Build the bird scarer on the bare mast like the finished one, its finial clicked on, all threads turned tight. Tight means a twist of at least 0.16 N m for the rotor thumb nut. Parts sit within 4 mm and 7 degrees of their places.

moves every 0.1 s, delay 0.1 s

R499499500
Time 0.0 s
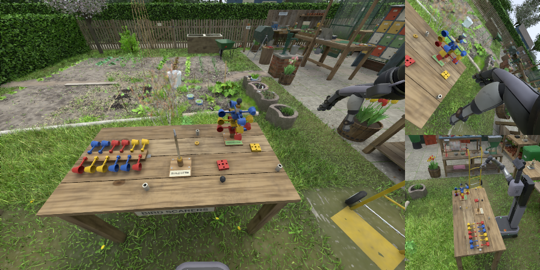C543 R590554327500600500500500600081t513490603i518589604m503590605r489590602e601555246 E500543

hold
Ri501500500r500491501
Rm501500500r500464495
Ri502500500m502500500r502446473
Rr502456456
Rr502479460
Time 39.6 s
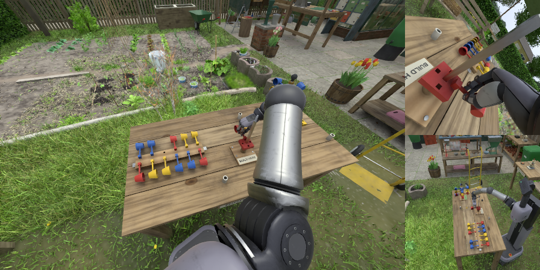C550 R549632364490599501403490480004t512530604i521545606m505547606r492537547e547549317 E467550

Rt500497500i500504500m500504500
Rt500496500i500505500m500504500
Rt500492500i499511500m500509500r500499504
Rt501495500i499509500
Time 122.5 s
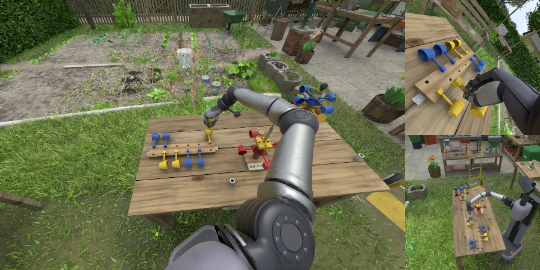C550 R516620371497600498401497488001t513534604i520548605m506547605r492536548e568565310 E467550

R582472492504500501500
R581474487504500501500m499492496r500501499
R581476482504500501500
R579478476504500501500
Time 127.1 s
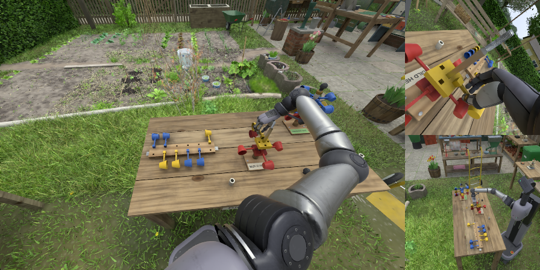C550 R566618355497600500401497486015t513526604i520555605m505554605r492536548e587578288 E467550

Rr500499505
hold
Rr500500502
Rr500500501
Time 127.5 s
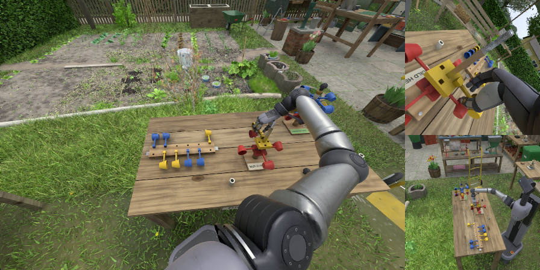C550 R566618355497600500401497486021t513522604i520556605m505556605r492534555e587578288 E467550

hold
Rr500500501
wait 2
R499492499
R499484500
R497473504
R493467509500499500500
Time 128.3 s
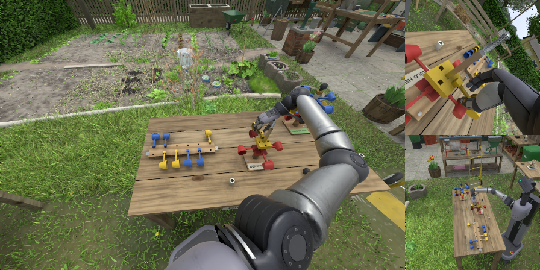C550 R566615355496600500401497486022t513522604i520556605m505556605r492534556e587578289 E467550

R479471512500499499500
R463479513499499499500
R444491515
R430500516498500499500
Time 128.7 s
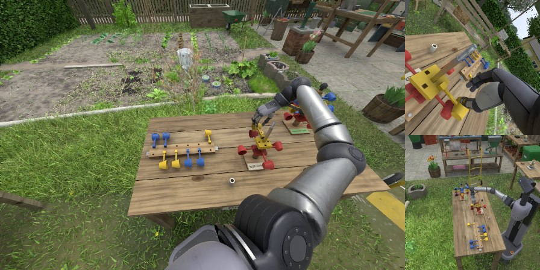C550 R559607359497600500401497485022t513522604i520556605m505556605r492534556e584573293 E467550

R423512517498501499500
R422522518497502499500
R424534517497503499500e472487530
R428542517497505499500
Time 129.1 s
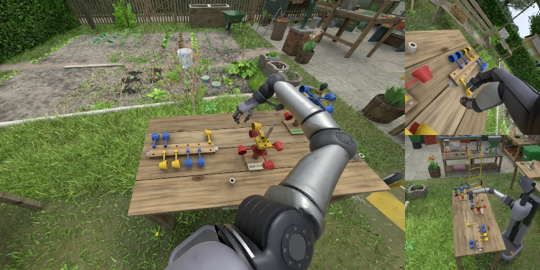C550 R537611365499600497401498486022t513522604i520556605m505556605r492534556e577567302 E467550

R429547515496505498500
R431547512
R441545508497503499500
R453543505498502499500
